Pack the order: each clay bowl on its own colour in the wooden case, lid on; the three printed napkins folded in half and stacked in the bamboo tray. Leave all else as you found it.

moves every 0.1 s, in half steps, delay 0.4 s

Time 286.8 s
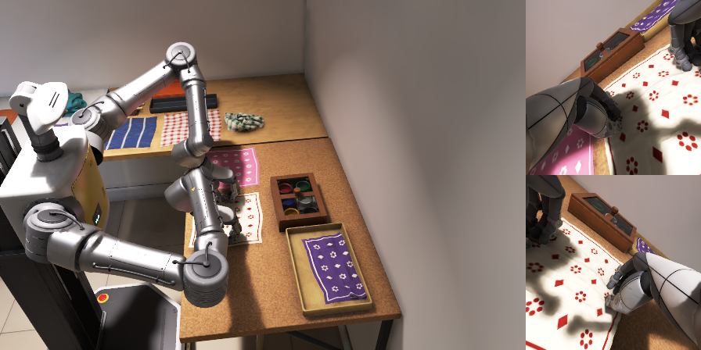C539 R460756490502600500600498509011t517539633i525568635m506564635r489563631e457701404 L457757534502600500400501490008t517460633i525436635m507435635r488439632e423657602

R492504499t501510497i499490497m500497499 L494502499t499498500
R494502499t500508498 L494502499t499498499m500501500r500501500
R500498500500500500500t499495502i500502500m500500501r500498500 L498498500500500500500t499498499i499505499m500502500r500502500
Rt499496503i500504501m500497501r500495500 Lt499498500
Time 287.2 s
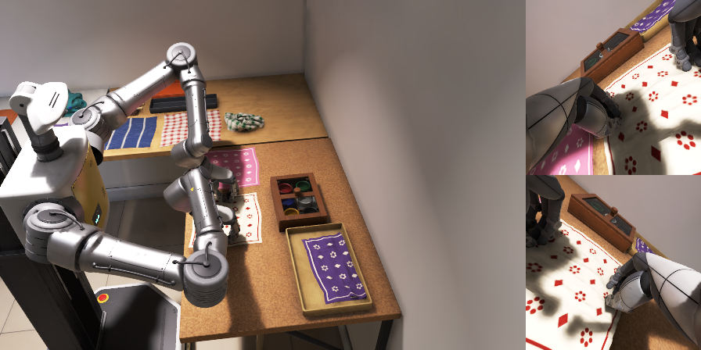C539 R459756490502600500600498509009t517540634i525569637m506561635r489561631e457701404 L457757533502600500400502490002t518455632i524438635m507437634r488440631e423657602

Rt499498502r500495500 Lt499498500
R498498498t500501501m500496500r500495500 Lt500497499i500504499
Rt500503501m500495500 Lt500497499m500501500r500501500
Rt499497501i500495500m500504500r500508500 Lt500497499
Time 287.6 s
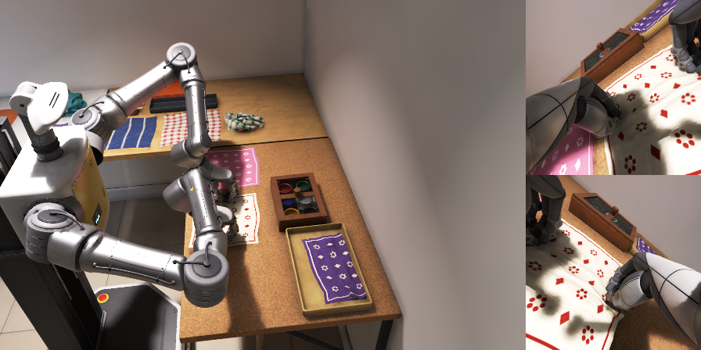C539 R459757490502600500600498509000t518547632i525562635m506559634r489557631e457701404 L456757534502600500400502490000t518454632i525439635m507438635r488441631e423657602

R498498500t498489500i500498500m500509501r500513500 L498498498t499500500i500502499m499500500r500499500
R498496500t498485498i500500499m500509500 L498496498t499506501i500498500m500497500r500494500
R498492498t498486498i500502500m500506500r500507500 L500494498t498509502i500495501m500496501r500492500
R500486498t500499500i500499500m500499499r500500499 L500490500t499507502i500496501m500497501r500495500
